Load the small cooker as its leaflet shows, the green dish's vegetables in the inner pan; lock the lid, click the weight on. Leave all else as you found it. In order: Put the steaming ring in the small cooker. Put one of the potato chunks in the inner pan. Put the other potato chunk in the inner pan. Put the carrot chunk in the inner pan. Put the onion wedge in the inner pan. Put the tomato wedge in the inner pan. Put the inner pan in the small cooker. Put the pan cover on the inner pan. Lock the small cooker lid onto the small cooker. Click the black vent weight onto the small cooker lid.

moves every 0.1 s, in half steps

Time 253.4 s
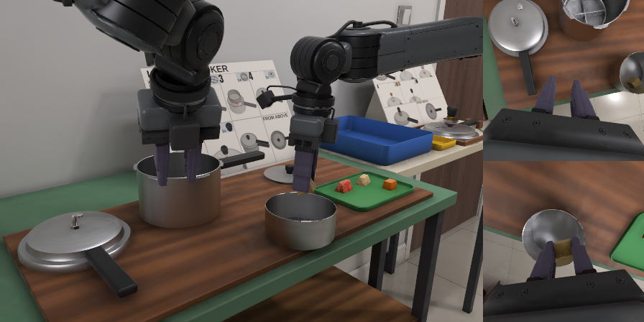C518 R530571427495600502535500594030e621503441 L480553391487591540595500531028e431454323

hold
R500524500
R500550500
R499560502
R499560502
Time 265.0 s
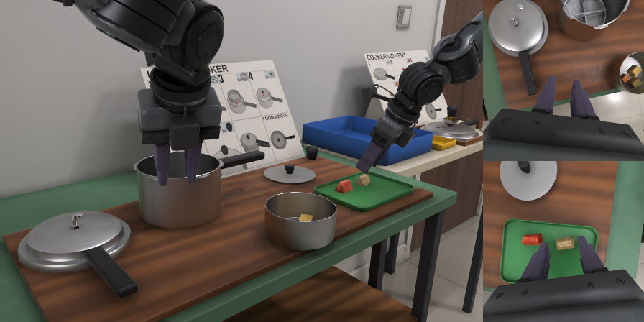C518 R574581484464590526558500581049e657468472 L480553391487591540595500531028e431454323

R493538506
R494532504500500500497
R497520501
R500508500
hold
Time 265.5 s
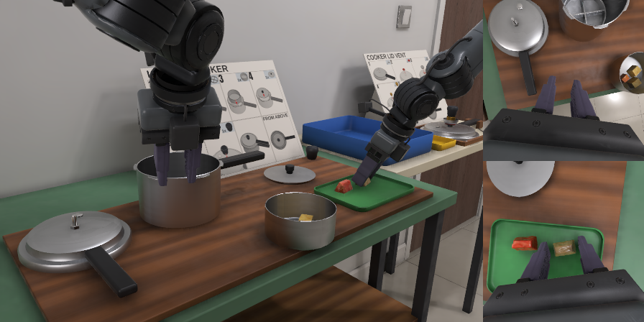C518 R573588485464590526558500581049e654473470 L480553391487590540595500531028e431454323

hold
R499500502500500500497
hold
R500500500500500500497
hold
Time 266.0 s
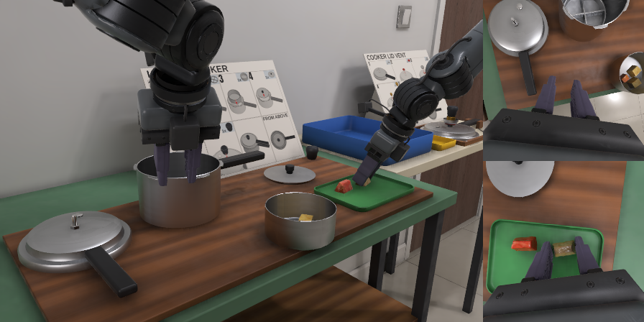C518 R573588485464590526558500581040e654473470 L480553391487590540595500531028e431454323

R500500500500500500497
hold
R500500500500500500497
hold
hold
hold
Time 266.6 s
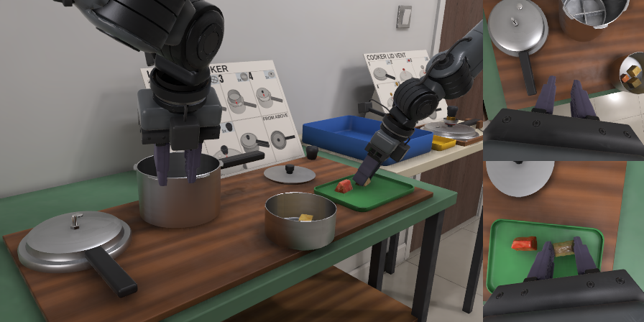C518 R573588485464590526558500581036e654473470 L480553391487590540595500531028e431454323

R498490499
R496462494498498499500
R486438483498496499500
R467436461501492498500
R444446438501490498500
